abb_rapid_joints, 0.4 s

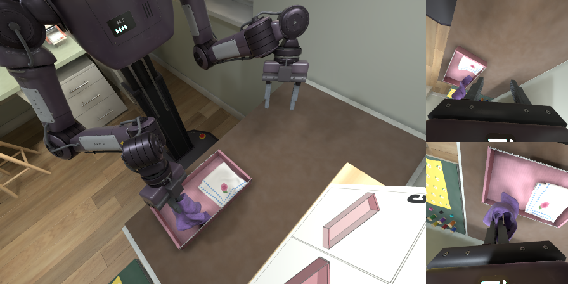R joints 8 24 -33 113 64 -98 133, 480 -226 198, 34 -13 -93, -29 93 -24, 4. L joints 11 -3 -2 114 49 -115 82, 493 178 273, 27 -38 -88, 84 54 2, 60. Torso joints 825. Base. Camera 696 -196 736, -46 28 -84, 68 72 -14
T_ROB_R: MoveAbsJ [8.1,24.4,-33.0,112.6,63.6,-97.5,133.5], vmax, fine, tool0;
T_ROB_R: g_MoveTo 4.0;
T_ROB_L: MoveAbsJ [10.8,-3.4,-2.3,114.3,48.8,-115.3,82.0], vmax, fine, tool0;
T_ROB_L: g_MoveTo 59.6;
Set_torso [825.4];
Set_base [0.0,0.0,0.0];

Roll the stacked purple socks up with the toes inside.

T_ROB_R: MoveAbsJ [12.8,29.3,-35.2,118.8,61.9,-103.8,138.4], vmax, fine, tool0;
T_ROB_R: g_MoveTo 0.0;
